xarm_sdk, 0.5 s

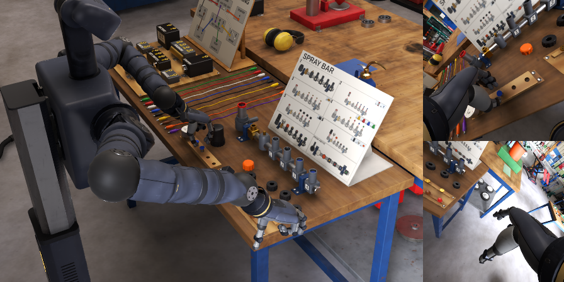R 335 -469 1022, 0 0 -100, 100 1 0, 96, tips 15 -12 123, 24 105 124, 6 106 125, -10 40 66, -22 39 59. L 423 145 916, 2 0 -100, -100 -1 -2, 25, tips 15 -26 124, 24 -67 125, 6 -67 125, -9 -40 66, -22 -39 60. Base. Camera -232 -1348 1985, 35 76 -55, 89 -45 -5
right.set_servo_cartesian([334.9, -469.2, 1021.7, 179.9, 0.0, 90.4])
right.set_gripper_position(850)
right.move_thumb(15.1, -12.3, 123.0)
right.move_index(23.8, 105.4, 124.3)
right.move_middle(6.2, 106.3, 125.3)
right.move_ring(-9.8, 39.9, 66.0)
right.move_little(-21.6, 38.6, 59.3)
left.set_servo_cartesian([422.9, 145.0, 915.6, -178.7, -0.1, -89.4])
left.set_gripper_position(226)
left.move_thumb(14.6, -26.4, 124.0)
left.move_index(23.6, -66.7, 125.3)
left.move_middle(6.2, -67.0, 125.3)
left.move_ring(-9.5, -39.9, 66.1)
left.move_little(-21.6, -39.3, 59.6)
base.move(0.0, 0.0, 0.0)

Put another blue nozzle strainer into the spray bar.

right.set_servo_cartesian([335.2, -469.8, 1021.2, 179.9, -0.1, 90.3])
right.move_thumb(14.9, -12.0, 123.1)
right.move_index(23.1, 105.6, 124.3)
right.move_middle(5.9, 106.3, 125.3)
right.move_ring(-9.8, 40.0, 66.0)
right.move_little(-21.5, 38.6, 59.2)
left.set_servo_cartesian([422.5, 144.5, 906.1, -179.1, 0.0, -89.3])
left.set_gripper_position(221)
left.move_thumb(14.7, -26.4, 124.0)
left.move_index(23.6, -66.4, 125.3)
left.move_middle(6.2, -67.1, 125.3)
left.move_ring(-9.5, -39.9, 65.4)
left.move_little(-21.5, -39.3, 59.7)
base.move(-0.2, 0.0, 0.0)
